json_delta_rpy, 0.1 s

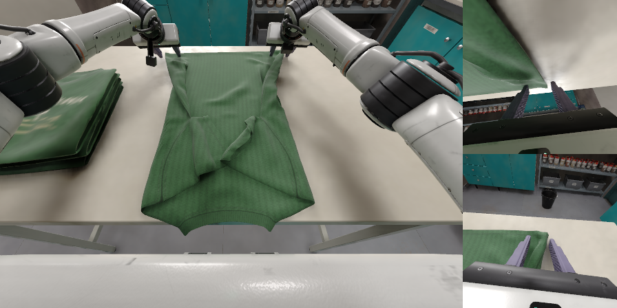R 834 -187 822, 74 -8 -66, -11 -99 0, 50. L 834 239 820, 74 9 -66, -12 99 0, 59. Base. Head 0 55. Camera 142 0 1125, 57 0 -82, 0 -100 0

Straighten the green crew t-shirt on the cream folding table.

{"right": {"position": {"x": 0.0, "y": -0.1, "z": -1.1}}}
